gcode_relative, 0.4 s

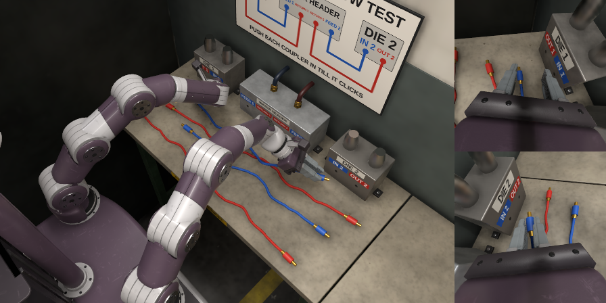R 617 -231 93, 35 -71 -62, -90 -43 -2, 17. L 606 268 96, 28 73 -62, 93 -36 0, 51. Base. Camera 41 -517 1117, 36 43 -83, 72 -69 -4

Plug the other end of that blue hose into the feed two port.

T1 G91 G1 X0.1 Y-0.2 Z-0.1 A0.0 B0.0 C0.0 S0.0
T2 G91 G1 X-9.9 Y8.1 Z-23.0 A0.0 B-0.1 C10.3 S42.8
